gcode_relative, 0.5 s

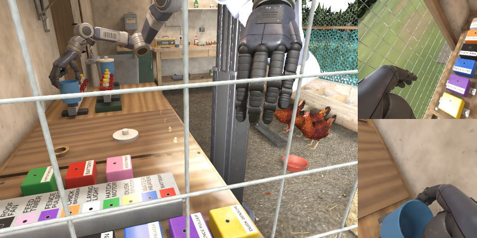R 538 -288 999, 1 0 -100, 94 34 1, 72, tips 16 3 125, 24 90 125, 6 90 125, -10 43 56, -22 41 51. L 323 551 1110, 0 0 -100, -77 -64 0, 96, tips 15 12 123, 21 -106 124, 4 -106 125, -13 -107 122, -28 -104 102. Base. Camera 579 801 1221, -43 -82 -38, -88 47 -2

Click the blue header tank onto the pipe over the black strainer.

T1 G91 G1 X-0.4 Y0.1 Z0.2 A0.0 B0.0 C0.0 S88.2
T1 M100 (thumb) -1.0 -36.9 1.9
T1 M100 (index) 1.1 21.6 -0.1
T1 M100 (middle) -0.2 22.6 1.3
T1 M100 (ring) 0.1 -1.3 2.3
T1 M100 (little) -0.7 -0.1 1.3
T2 G91 G1 X-0.3 Y0.0 Z0.1
